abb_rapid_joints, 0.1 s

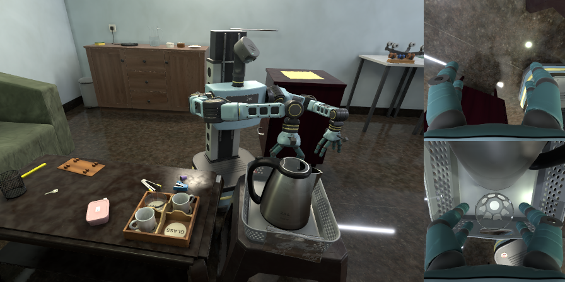R joints 103 9 -90 71 -94 96 0, 552 -23 605, 22 -12 -97, -48 -88 0, 80, tips 19 -48 131, 19 47 131, -19 47 131, -19 -47 131. L joints -28 71 32 117 76 -99 106, 354 446 463, 0 0 -100, 0 -100 0, 112, tips 19 66 131, 19 -66 131, -19 -66 131, -19 66 131. Torso joints 232. Base. Camera 1157 -583 1117, -82 33 -47, 36 93 2
T_ROB_R: MoveAbsJ [102.6,9.3,-89.6,71.5,-94.0,96.3,0.1], vmax, fine, tool0;
T_ROB_R: g_MoveTo 79.5;
T_ROB_R: Set_thumb [19.0,-48.3,131.0];
T_ROB_R: Set_index [18.6,47.5,131.2];
T_ROB_R: Set_middle [-18.6,47.5,131.0];
T_ROB_R: Set_ring [-18.6,-47.3,131.2];
T_ROB_L: MoveAbsJ [-28.2,70.8,31.8,116.6,75.7,-99.4,105.6], vmax, fine, tool0;
T_ROB_L: g_MoveTo 111.7;
T_ROB_L: Set_thumb [18.6,66.1,131.0];
T_ROB_L: Set_index [18.6,-66.1,131.0];
T_ROB_L: Set_middle [-18.6,-66.1,131.0];
T_ROB_L: Set_ring [-18.6,66.1,131.0];
Set_torso [232.4];
Set_base [0.0,0.0,0.0];

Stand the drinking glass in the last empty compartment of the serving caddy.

T_ROB_R: MoveAbsJ [100.3,9.9,-91.0,73.0,-95.6,94.0,1.4], vmax, fine, tool0;
T_ROB_R: g_MoveTo 85.5;
T_ROB_R: Set_thumb [19.0,-50.9,130.9];
T_ROB_R: Set_index [18.6,50.8,131.0];
T_ROB_R: Set_middle [-18.6,50.8,130.9];
T_ROB_R: Set_ring [-18.6,-50.6,131.1];
Set_base [0.0,-0.2,0.0];
